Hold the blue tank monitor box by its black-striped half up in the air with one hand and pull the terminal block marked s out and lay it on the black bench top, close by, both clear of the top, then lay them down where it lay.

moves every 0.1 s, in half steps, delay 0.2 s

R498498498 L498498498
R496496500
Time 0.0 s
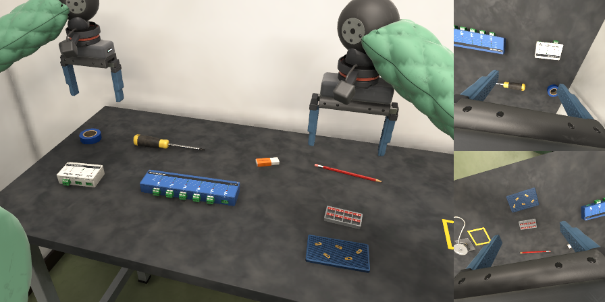C534 R554599400500600500404500529110e623598311 L424601462500600500404500529110e318600420

R494496500500500500470e496492506
R481500508500498500500e493480511
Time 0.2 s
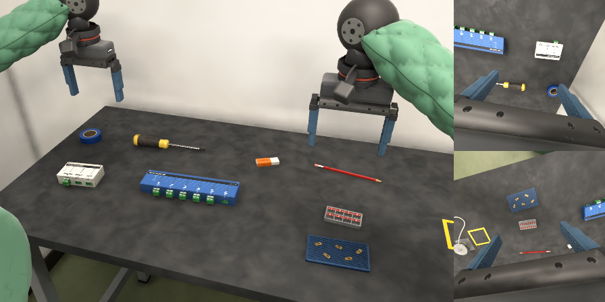C534 R554599400500600500404500529110e623598311 L424601462500600500404500529110e318600420

R465506517500494500500e486472523
R442516533500492500500e479460536
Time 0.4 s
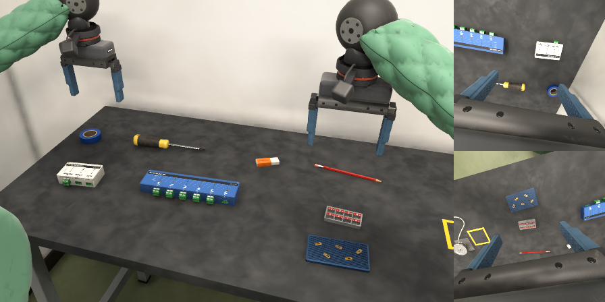C534 R552599401500600500404500528087e623596311 L424602462500600500404500529110e318600420

R421528544500490500500e468440547
R406540554502488500500e459450565
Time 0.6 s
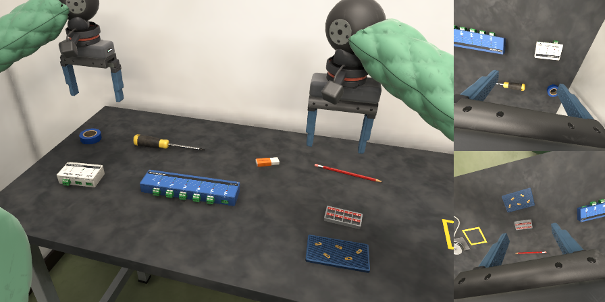C534 R546601405500600499403500525080e621591314 L424601462500600500404500529110e318600420

R396552560502488500500e453482590
R391564563502488500500e448506604
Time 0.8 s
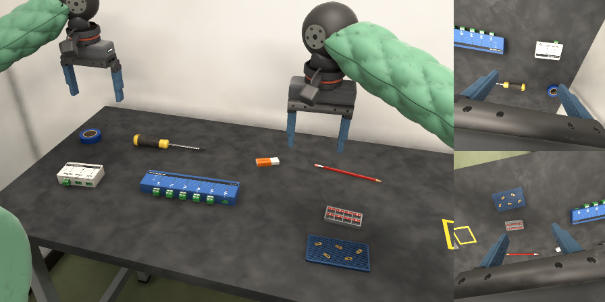C534 R536605410500600500402500521080e617585320 L424602462500600500404500529110e318600420

R392570561502488500500e444520607
R392572561500488502500e440522605
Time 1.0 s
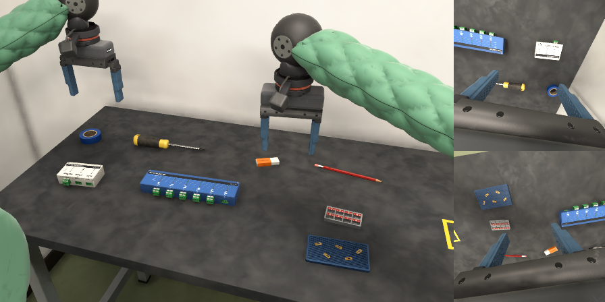C534 R525613418501600500401501517080e611584330 L424602462500600500404500529110e318600420

R391572563500488502500
R394570561502486500500 L500496496
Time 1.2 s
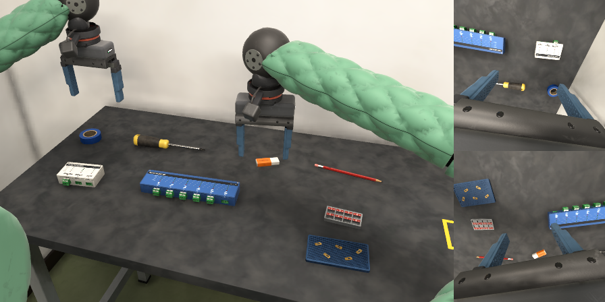C534 R513621425500600499401500512080e605586341 L424602462500600500404500529110e318600420

R400568554502486500500
R415564547502488502500e438534577
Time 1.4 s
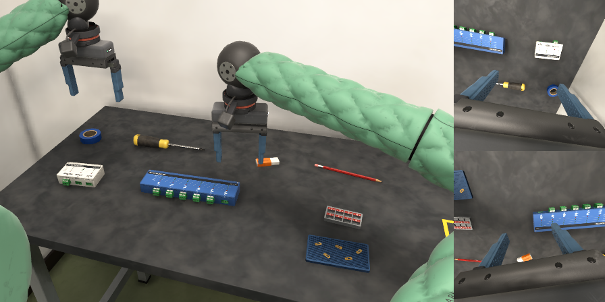C534 R501629432501600499400501507080e597589352 L424602462500600500404500529110e318600420

R433558537502490502500e449532560
R452544528502492502500e459528545
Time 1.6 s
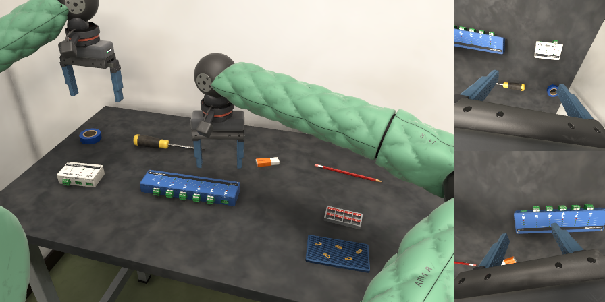C534 R491636437501600499400501502080e591591360 L424602462500600500404500529110e318600420

R469532516
R487518507502498500500
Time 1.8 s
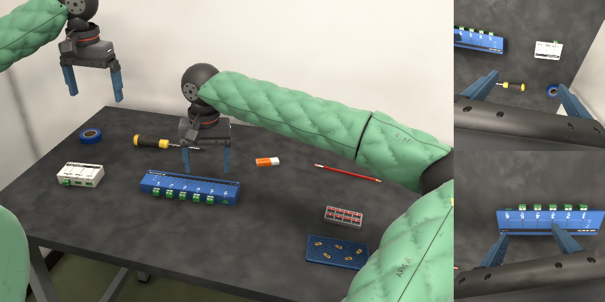C534 R485642441500600500400500499080e586594365 L424602462500600500404500529110e318600420

R496508500
R500500498
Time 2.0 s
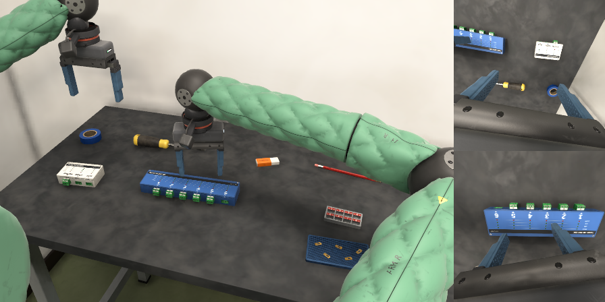C534 R484644442500600500400500498080e585595367 L424602462500600500404500529110e318600420

hold
hold
